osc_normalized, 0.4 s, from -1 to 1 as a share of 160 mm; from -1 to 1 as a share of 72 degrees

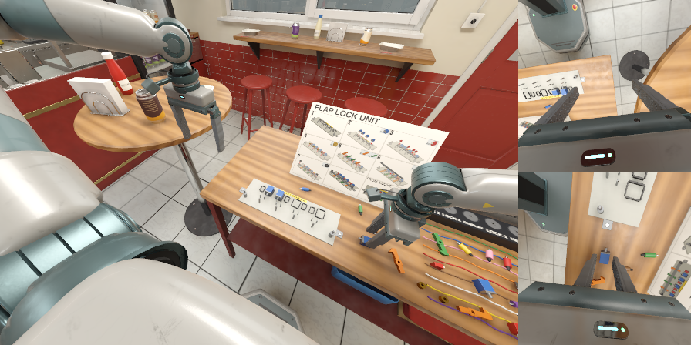R 468 -165 48, 0 0 -100, 100 8 0, 38. L 429 408 230, 0 0 -100, 0 100 0, 128. Base. Camera 124 39 574, 59 32 -74, 48 -88 0

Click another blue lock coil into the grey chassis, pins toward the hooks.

[-0.005, -0.013, -0.152, 0.002, -0.005, 0.008, 0.41, 0.000, 0.000, 0.000, 0.000, 0.000, 0.000, -1.00, 0.000, 0.000, 0.000]
